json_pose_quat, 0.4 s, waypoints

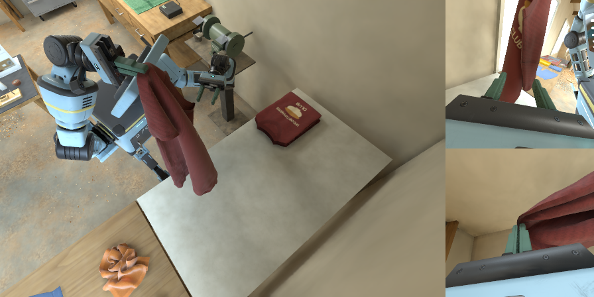R 488 -67 870, 95 31 -6, -6 -3 -100, 2. L 421 163 504, 35 -93 -10, -94 -35 0, 55. Base. Camera 897 -256 1215, -34 34 -88, 79 61 -7
{"right": {"position": [0.488, -0.067, 0.870], "rotation": [0.552, -0.592, 0.425, -0.405], "gripper": 0.002}, "left": {"position": [0.421, 0.163, 0.504], "rotation": [0.382, 0.608, -0.423, 0.554], "gripper": 0.055}, "base": [0.000, 0.000, 0.000]}

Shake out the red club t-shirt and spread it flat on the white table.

{"right": {"position": [0.491, -0.061, 0.860], "rotation": [0.587, -0.627, 0.369, -0.355], "gripper": 0.000}, "left": {"position": [0.427, 0.148, 0.493], "rotation": [0.421, 0.574, -0.462, 0.528], "gripper": 0.051}}
